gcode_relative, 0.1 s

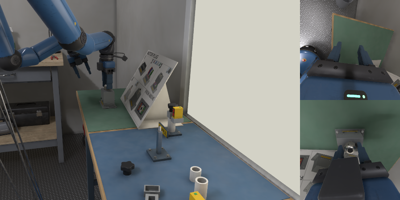R 560 120 101, 1 0 -100, 23 97 0, 44. L 555 345 124, 42 12 -90, 84 -42 34, 52. Base. Camera -125 -941 410, 65 71 -29, 74 -67 3

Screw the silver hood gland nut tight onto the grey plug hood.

T1 G91 G1 X0.0 Y0.0 Z0.0 A0.0 B0.0 C0.0 S30.8
